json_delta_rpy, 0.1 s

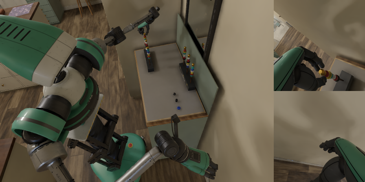R 579 -173 1158, 0 0 -100, 100 0 0, 96, tips 15 -12 123, 21 106 124, 4 106 125, -13 107 122, -28 104 102. L 172 803 1041, 0 0 -100, 97 -25 0, 19, tips 15 -30 124, 24 -64 125, 6 -64 125, -10 -42 63, -21 -39 58. Base. Camera 505 -377 1865, -25 57 -78, 96 22 -14

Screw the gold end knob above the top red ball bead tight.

{"left": {"position": {"x": -0.3, "y": 0.2, "z": 0.1}}}
